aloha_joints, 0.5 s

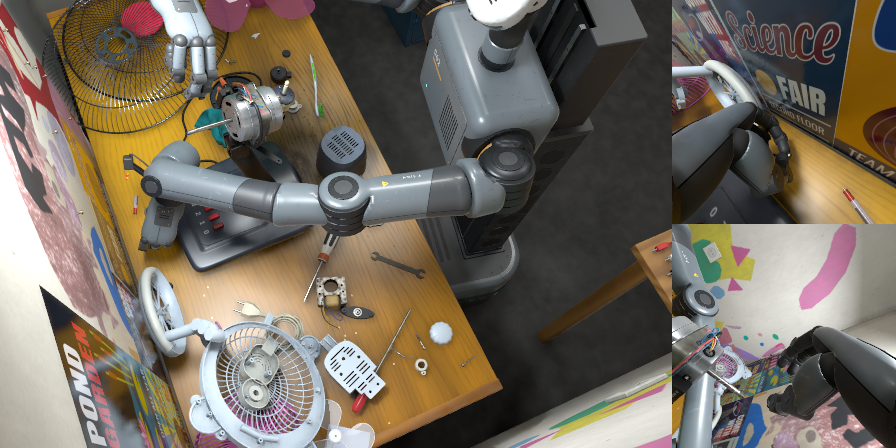R joints 99 29 -26 38 -69 89 104, 599 43 520, 32 49 -81, -38 85 36, 39, tips 17 19 124, 26 75 124, 6 75 124, -13 41 67. L joints 89 20 -88 33 -110 74 -65, 762 77 51, 26 -22 -94, -31 -94 13, 0, tips 17 -39 107, 24 -51 109, 6 -44 68, -13 -41 60. Torso joints 501. Base. Camera 537 655 1384, -12 -36 -93, -98 22 4
[1.561, 0.354, -1.539, 0.569, -1.926, 1.295, -1.135, 0.00, 0.017, -0.039, 0.107, 0.024, -0.051, 0.109, 0.006, -0.044, 0.068, -0.013, -0.041, 0.060, 1.731, 0.511, -0.457, 0.669, -1.201, 1.549, 1.811, 0.41, 0.017, 0.019, 0.124, 0.026, 0.075, 0.124, 0.006, 0.075, 0.124, -0.013, 0.041, 0.067, 0.501, 0.000, 0.000, 0.000]

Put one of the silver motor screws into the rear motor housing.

[1.613, 0.533, -1.482, 0.803, -1.818, 1.502, -0.819, 0.00, 0.018, -0.040, 0.107, 0.024, -0.049, 0.107, 0.006, -0.044, 0.067, -0.013, -0.041, 0.060, 1.733, 0.511, -0.457, 0.668, -1.201, 1.549, 1.812, 0.41, 0.017, 0.019, 0.124, 0.026, 0.074, 0.125, 0.006, 0.075, 0.124, -0.013, 0.041, 0.067, 0.501, 0.000, 0.000, 0.000]
